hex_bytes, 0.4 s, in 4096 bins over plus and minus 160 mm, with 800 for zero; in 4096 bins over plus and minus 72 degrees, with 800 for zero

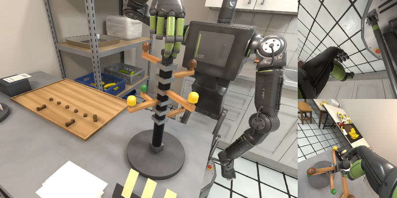R 58 87 396, 0 100 -2, -1 -2 -100, 44, tips 14 17 124, 24 75 125, 6 77 125, -9 40 60, -21 39 55. L 572 866 621, 57 49 65, -2 -79 61, 50, tips 15 -14 125, 21 -79 126, 4 -80 125, -12 -80 122, -28 -82 109. Base. Camera 1327, 4 51 86, 100 -7 0

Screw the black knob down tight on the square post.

80480D8117F581B364A1180B83E8007F67BC8008007B58017F57EB82E80080783A8008008008008008007B9800800800800800800800800800800800800800800800800800800
